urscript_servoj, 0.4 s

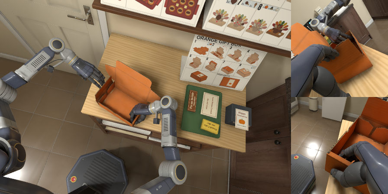R joints 24 64 -71 53 105 -95 -62, 467 -80 943, -43 1 -90, -11 99 7, 2, tips 23 40 123, 26 59 126, 4 55 124, -12 53 120, -28 52 109. L joints 51 76 -80 60 130 -87 -87, 519 217 1032, -2 -34 -94, 5 94 -34, 96, tips 15 12 123, 21 -105 124, 4 -107 125, -12 -107 121, -28 -104 102. Torso joints 633. Base. Camera 269 -149 1876, 35 9 -93, 47 -88 9
servoj([0.4216, 1.1164, -1.2406, 0.9254, 1.8300, -1.6663, -1.0828]) # right
rq_move(250) # right
set_thumb([0.023, 0.040, 0.123]) # right
set_index([0.026, 0.059, 0.126]) # right
set_middle([0.004, 0.055, 0.124]) # right
set_ring([-0.012, 0.053, 0.120]) # right
set_little([-0.028, 0.052, 0.109]) # right
servoj([0.8917, 1.3288, -1.4038, 1.0394, 2.2696, -1.5231, -1.5187]) # left
rq_move(0) # left
set_thumb([0.015, 0.012, 0.123]) # left
set_index([0.021, -0.105, 0.124]) # left
set_middle([0.004, -0.107, 0.125]) # left
set_ring([-0.012, -0.107, 0.121]) # left
set_little([-0.028, -0.104, 0.102]) # left
set_torso([0.633])
set_base([0.000, 0.000, 0.0000])

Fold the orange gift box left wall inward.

servoj([0.4205, 1.1077, -1.2493, 0.9207, 1.8177, -1.6572, -1.0909]) # right
rq_move(255) # right
set_thumb([0.020, 0.068, 0.109]) # right
set_index([0.020, 0.038, 0.117]) # right
set_middle([0.005, 0.049, 0.121]) # right
set_ring([-0.011, 0.051, 0.120]) # right
servoj([0.8308, 1.3463, -1.4587, 1.2007, 2.1791, -1.3696, -1.3420]) # left
set_middle([0.004, -0.108, 0.125]) # left
set_ring([-0.012, -0.107, 0.122]) # left
set_little([-0.028, -0.105, 0.103]) # left
